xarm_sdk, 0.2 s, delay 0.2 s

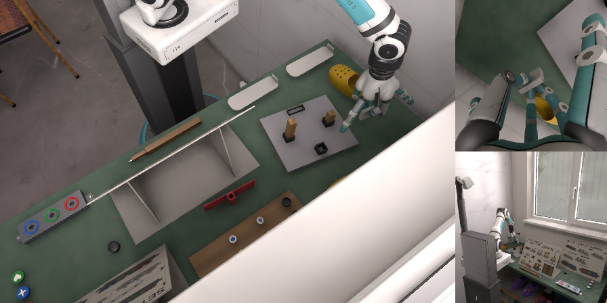R 675 249 85, 14 5 -99, -92 39 -11, 11, tips 0 -15 147, 106 -35 135, 8 10 147, -8 11 147, -105 -34 135. Camera 800 -388 867, -36 28 -89, 68 73 -5
arm.set_servo_cartesian([675.4, 249.5, 85.3, -173.8, 5.9, -112.3])
arm.set_gripper_position(62)
arm.move_thumb(0.0, -14.7, 146.6)
arm.move_index(105.8, -34.5, 135.0)
arm.move_middle(7.7, 10.5, 146.6)
arm.move_ring(-7.8, 11.0, 146.7)
arm.move_little(-105.5, -34.4, 135.5)

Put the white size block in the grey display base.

arm.set_servo_cartesian([602.8, 227.9, 121.4, -167.0, 12.8, -110.7])
arm.set_gripper_position(43)
arm.move_thumb(0.0, -12.0, 145.2)
arm.move_index(106.0, -34.5, 134.8)
arm.move_middle(7.4, 8.4, 145.6)
arm.move_ring(-7.1, 9.6, 145.7)
arm.move_little(-106.3, -34.3, 134.6)
